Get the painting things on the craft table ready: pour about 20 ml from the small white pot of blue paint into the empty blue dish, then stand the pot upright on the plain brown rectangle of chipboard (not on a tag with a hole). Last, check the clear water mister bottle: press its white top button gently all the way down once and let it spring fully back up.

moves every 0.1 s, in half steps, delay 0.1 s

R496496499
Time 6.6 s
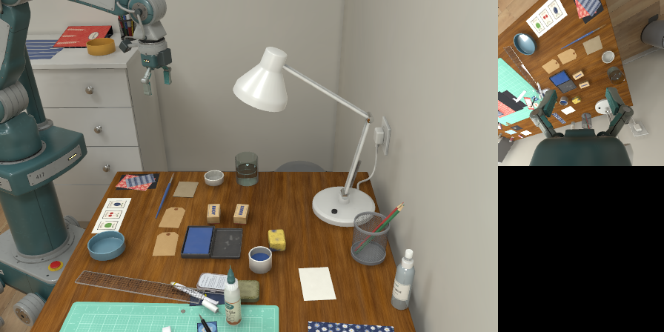C531 R438615535500600499547501588070

B500497502
B498490507
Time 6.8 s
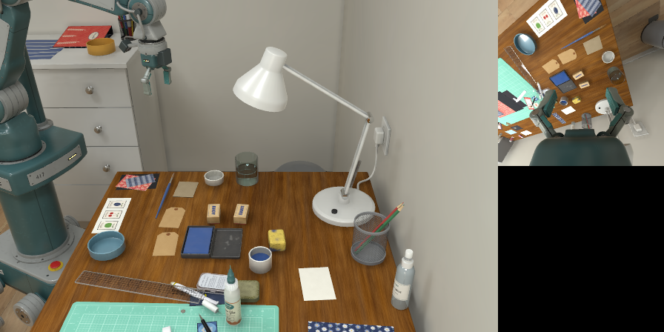C531 R438615535499600499547501588070

R497498497 B497479514
B495468521
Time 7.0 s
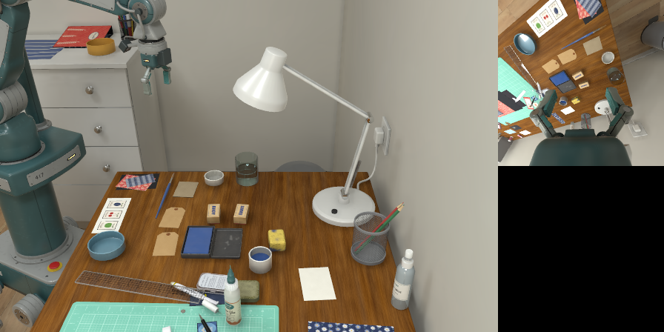C531 R437615536499600499546501589070

B494458528
B494450534
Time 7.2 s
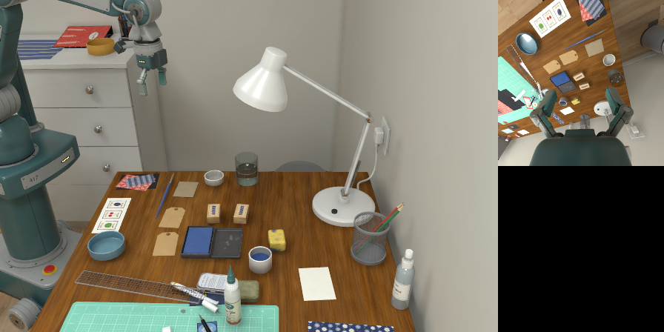C531 R434615534499600499543501590070

B493443538
B493439542
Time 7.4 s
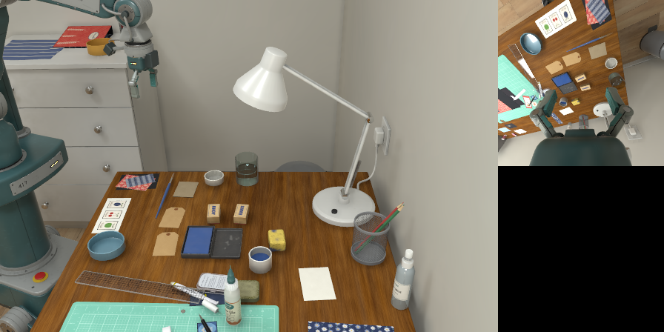C531 R430615531500600499538501592070

B492436545
B493434546
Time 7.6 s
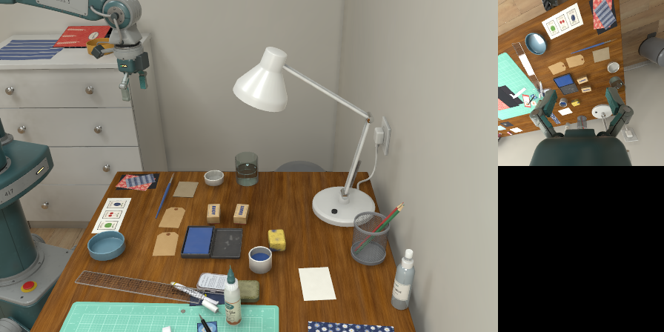C531 R424615527500600499532501595070

B492433546
B492435545
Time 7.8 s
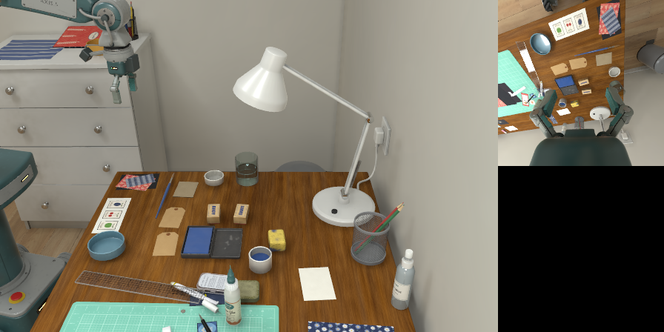C531 R418615522500600499524501597070

B493438543
B493442540
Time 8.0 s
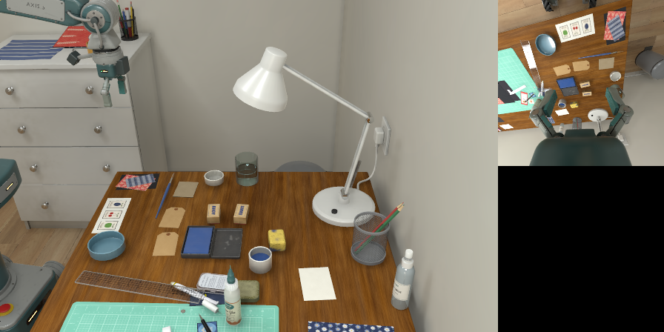C531 R414615519500600499519501598070

B494449535
B494457530
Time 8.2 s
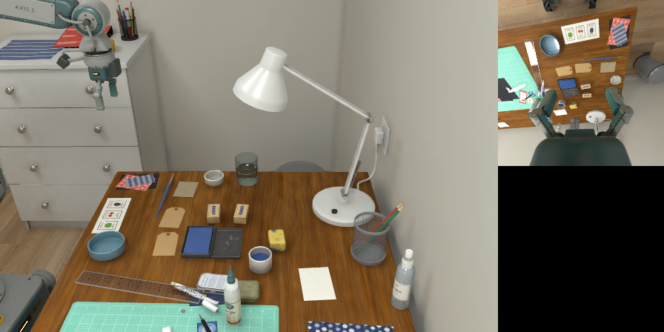C531 R409615514500600499512501599070

B495465524
B496475518
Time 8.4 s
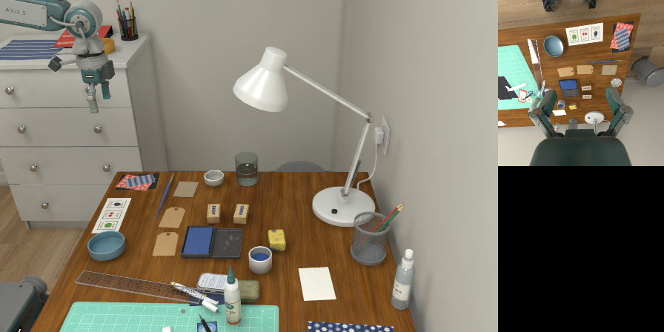C531 R407615511500600499508501600070

B498485511
B501494504
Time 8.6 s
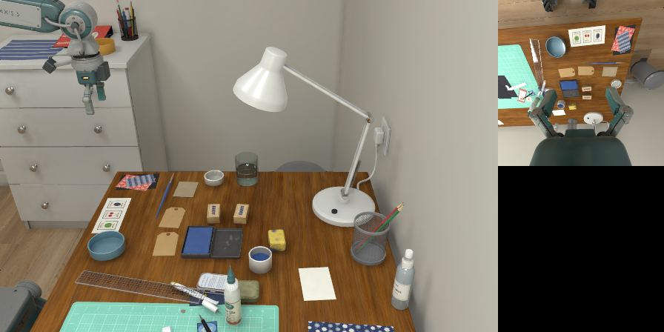C531 R406615510500600499506501600070

B506496500
B514491499
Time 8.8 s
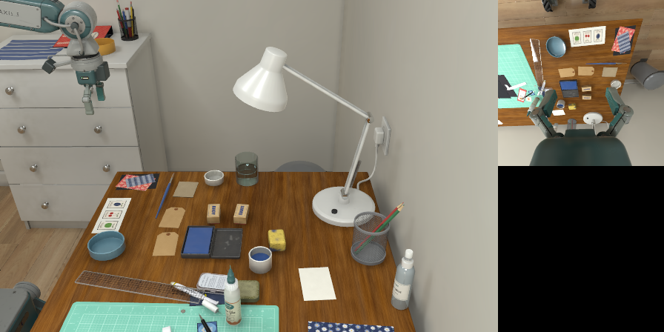C531 R406615510500600499506501600070

B524484500
B533477500
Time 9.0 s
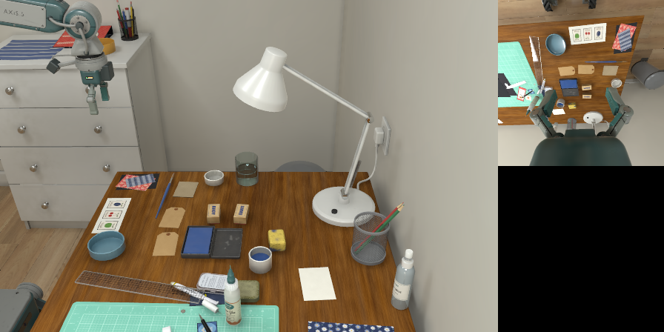C531 R410615509500600499506501600070

B541471500
B547468500
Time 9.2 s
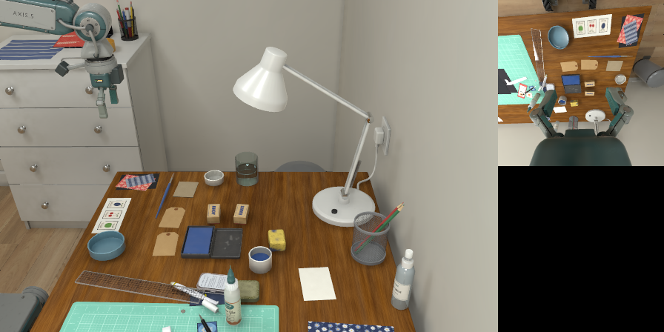C531 R417615503500600499506501600070

B551466500
B554465500
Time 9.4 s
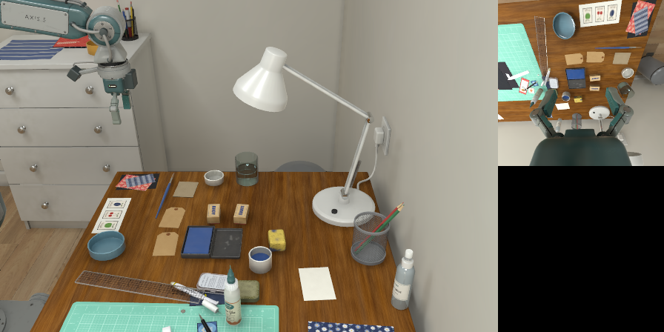C531 R430615492500600499506501600070

B556464500
B556463500
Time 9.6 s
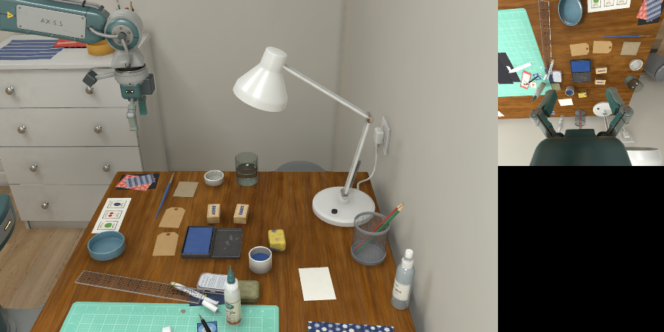C531 R438615486500600499506501600070

B555464500
B551466500
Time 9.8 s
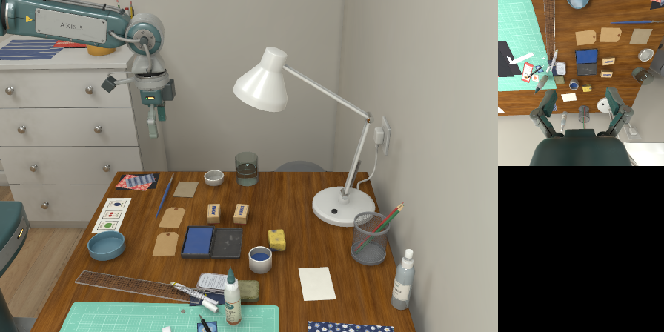C531 R450615477500600499506501600070

B546469499
B541473499
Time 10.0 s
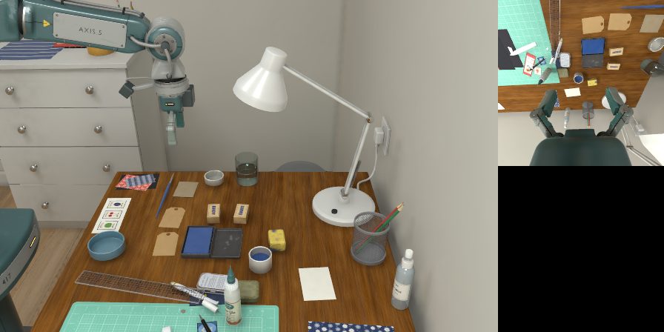C531 R461615469500600499506501600070

B534478500
B526483500
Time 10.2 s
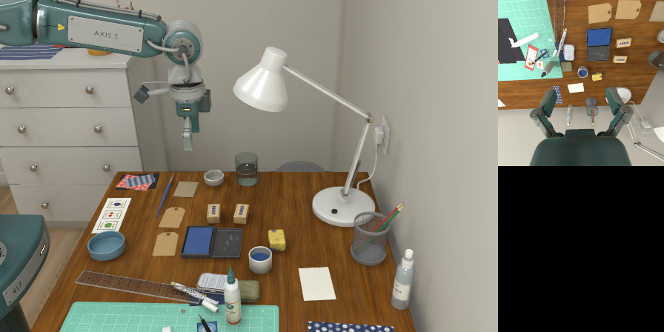C531 R469615463500600499506501600070

B516489500
B507495500
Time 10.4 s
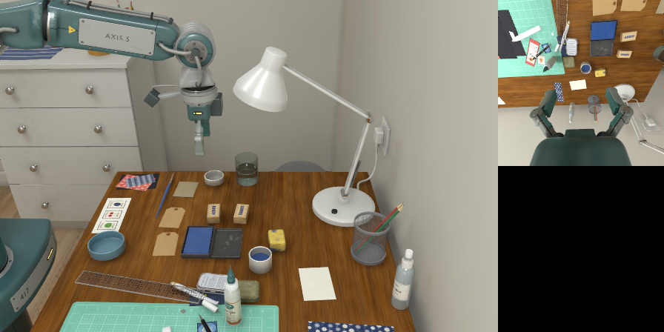C531 R474615458500600499506501600070

hold
hold
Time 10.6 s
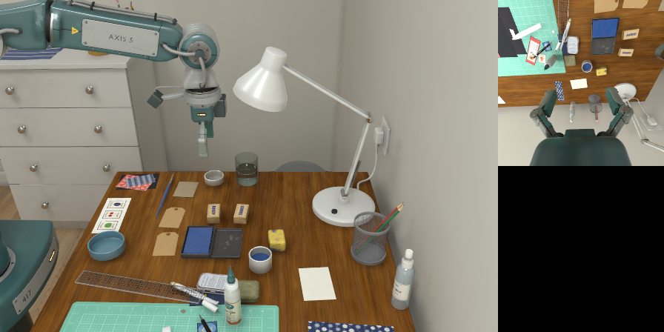C531 R475615458500600499506501600070

hold
hold
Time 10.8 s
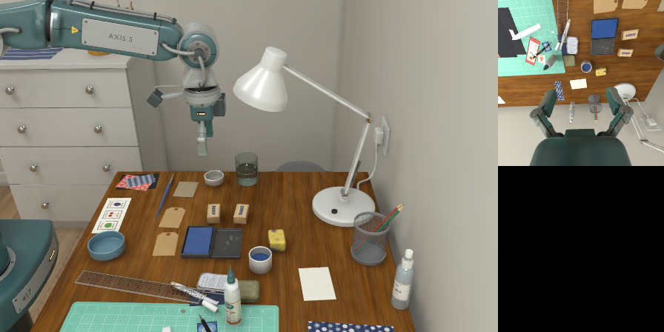C531 R475615459500600499506501600070

hold
R506516499500498500500
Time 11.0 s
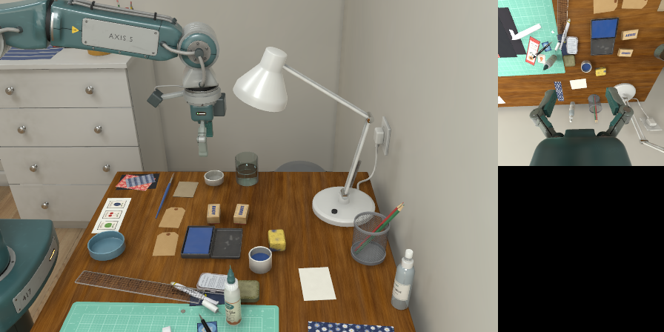C531 R475615459500600499506501600070

R518540500500496500500
R530568503500494500500
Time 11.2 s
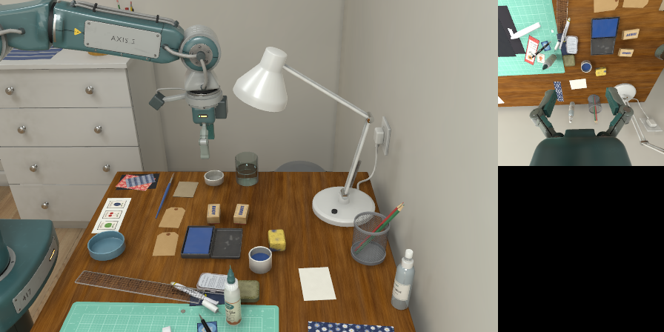C531 R477619459500600499505501600070

R538586502500490498500
R542596503500490498500
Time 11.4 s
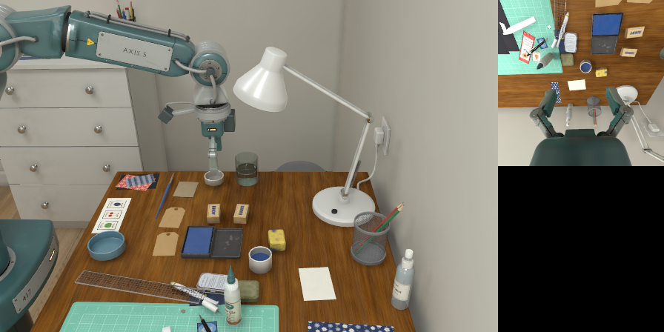C531 R480626460500600499503501600070

R542596503502490500500
R542596503502490500500
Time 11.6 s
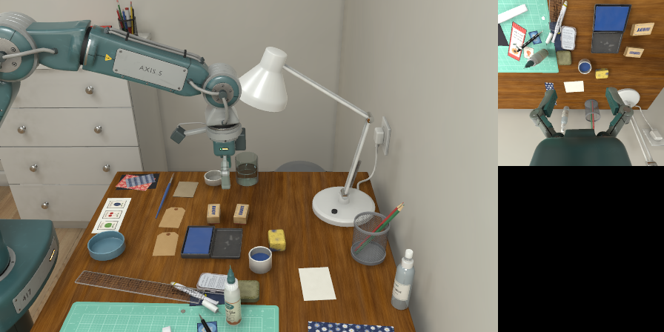C531 R486640460499600499498501600070

R544596504500490498500
R544596504500490498500
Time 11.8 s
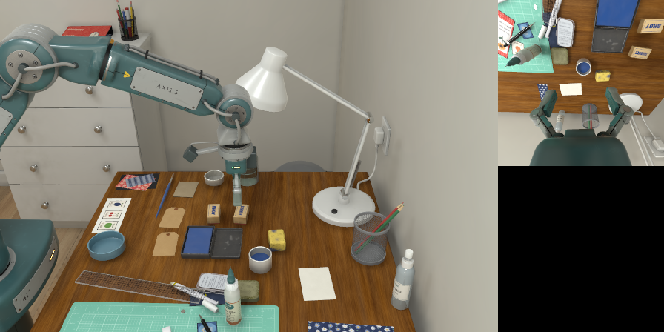C531 R490648461499600500495500600070

R542596505500490498500
R536598504500492498500
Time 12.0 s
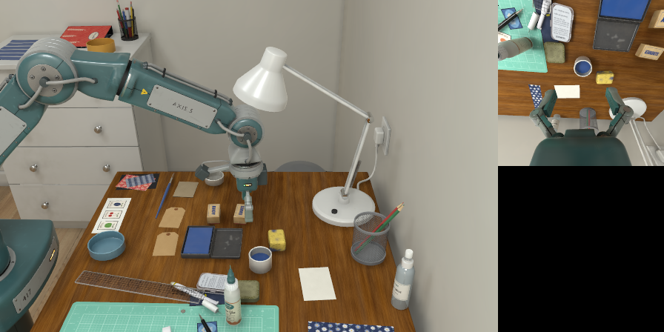C531 R495659461499600500491500600070

R530596503500492498500
R518578500
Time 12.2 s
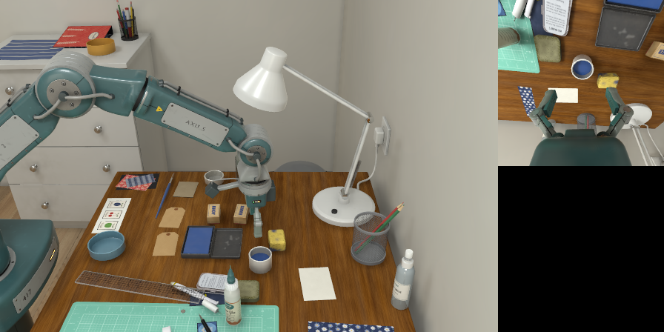C531 R499670462499600500488500599070

R506554499
R500526498
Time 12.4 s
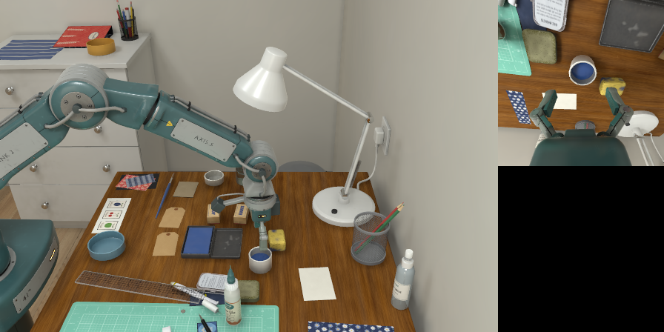C531 R500678462500600500486500599070

hold
hold
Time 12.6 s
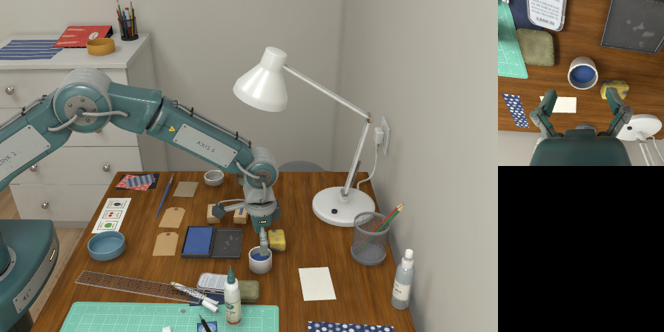C531 R501680462500600500486500599070

hold
R498496500
hold
R496494499
hold
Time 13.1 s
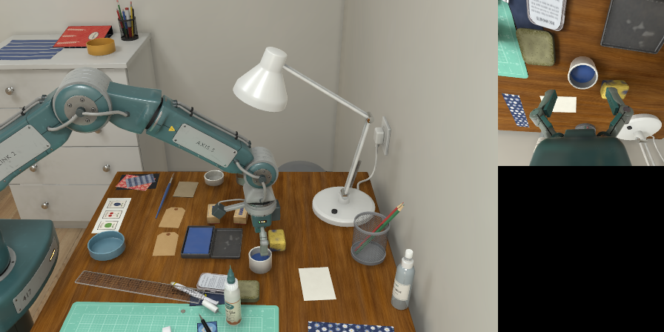C531 R501680462500600500486500599070

R496494499
hold
